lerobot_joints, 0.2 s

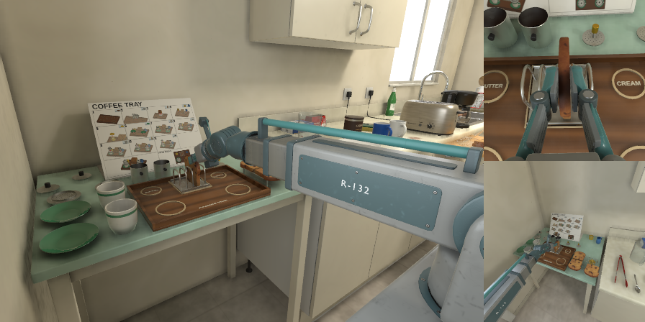R joints -6 88 48 48 -11 -26 13, 804 60 108, 88 0 -47, 0 -100 0, 12. Torso joints 616. Base. Camera 20 427 398, 77 -55 -33, -58 -82 1
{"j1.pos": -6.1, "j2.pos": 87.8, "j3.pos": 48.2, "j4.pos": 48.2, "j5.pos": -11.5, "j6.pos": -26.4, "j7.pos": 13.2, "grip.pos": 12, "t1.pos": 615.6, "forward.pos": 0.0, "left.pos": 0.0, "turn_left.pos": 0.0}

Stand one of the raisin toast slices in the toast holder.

{"j1.pos": -6.1, "j2.pos": 87.8, "j3.pos": 48.2, "j4.pos": 48.2, "j5.pos": -11.4, "j6.pos": -26.4, "j7.pos": 13.2, "grip.pos": 28, "t1.pos": 615.6, "forward.pos": 0.0, "left.pos": -0.1, "turn_left.pos": 0.0}
